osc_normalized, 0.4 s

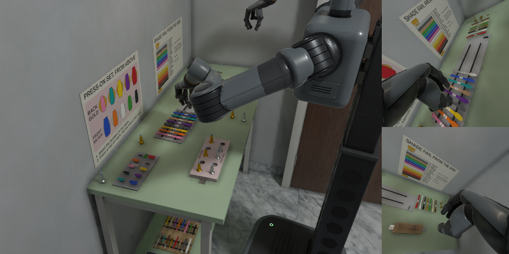R 437 -424 352, -1 0 -100, 97 -25 -1, 22, tips 17 28 124, 25 66 125, 6 66 124, -13 40 66. L 559 26 128, 0 0 -100, -86 51 0, 22, tips 17 -27 124, 25 -66 125, 6 -66 125, -13 -40 67. Base. Camera -6 1107 790, 38 -75 -54, -89 -45 0

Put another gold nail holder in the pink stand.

[0.000, 0.000, 0.000, 0.000, 0.000, 0.000, 0.54, 0.000, 0.000, 0.000, 0.000, 0.000, 0.000, 0.000, 0.000, 0.000, 0.000, 0.000, 0.000, -0.417, -0.572, 0.003, 0.006, 0.007, -0.065, 0.53, 0.000, 0.000, 0.000, 0.000, 0.000, 0.000, 0.000, 0.000, 0.000, 0.000, 0.000, 0.000, 0.000, 0.000, 0.000]
